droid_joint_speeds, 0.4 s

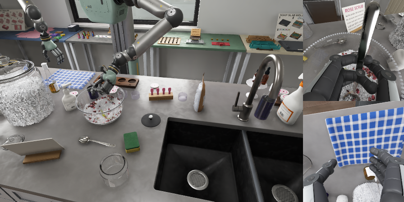R joints 100 51 -119 127 -69 -8 60, 398 -242 1057, 0 0 -100, -22 98 0, 78, tips 0 -50 145, 23 46 147, 0 46 147, -23 47 147. L joints 49 73 -94 116 15 -36 166, 579 316 1050, 84 -11 -53, -13 -99 -1, 0, tips 0 29 143, 23 23 116, 0 24 83, -23 24 113. Torso joints 930. Base. Camera 1113 936 1597, -69 -38 -62, -47 88 -3

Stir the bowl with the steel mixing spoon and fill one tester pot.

[0.01, 0.00, 0.00, 0.00, -0.01, 0.01, 0.01, 0.38, 0.000, 0.000, 0.000, 0.000, 0.000, 0.000, 0.000, 0.000, 0.000, 0.000, 0.000, 0.000, -0.03, -0.33, -0.09, -0.17, 0.50, 0.27, -0.42, 1.00, 0.000, 0.000, 0.000, 0.000, 0.000, 0.000, 0.000, 0.000, 0.000, 0.000, 0.000, 0.000, -0.003, 0.000, 0.000, 0.000]
